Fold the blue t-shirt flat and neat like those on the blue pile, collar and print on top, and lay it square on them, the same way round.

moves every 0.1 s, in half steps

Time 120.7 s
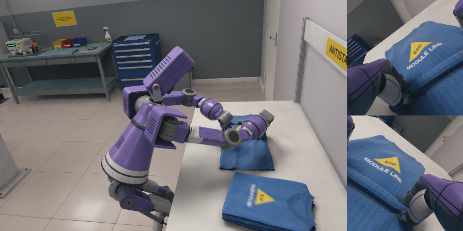C527 R607728592501600500516499599004t514531625i521549625m502549625r487548622e548681522 L560728599501600500484501401004t514467625i521449626m504449626r487451622e503665625

Rt507547475i497474485m503487493 Li496528485
Rt507548475i496473485m504486493
Rt507548474m503486492
R501512496 Lm501515492
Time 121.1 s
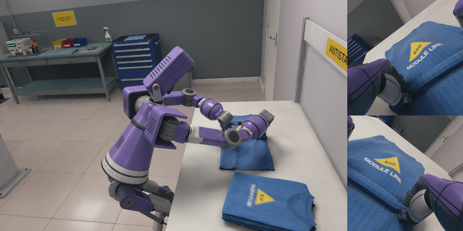C527 R607728592501600501516499599003t514531625i521549625m503549626r487549623e548681522 L560728599501600500484501401003t514467625i522449626m504448626r487451622e503665625

Rt507548474m502485492 L500508500
hold
hold
R501510496
Rm501485491
R501512498
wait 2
R501504496 L501500502499500502500
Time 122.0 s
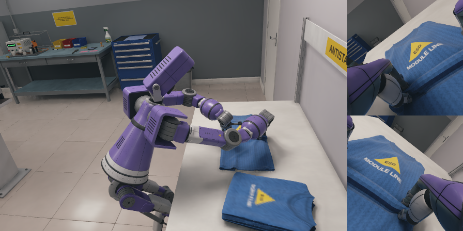C527 R607728592501600500516499599003t515531625i522549625m504549626r487549623e548681522 L560728599501600501484501401003t515467625i522449626m505448626r487451622e503665625

R502496494497500503500 L501492502
R502486494 L501482502499498502500
R501474498 L500472500
R500468500 L500466500
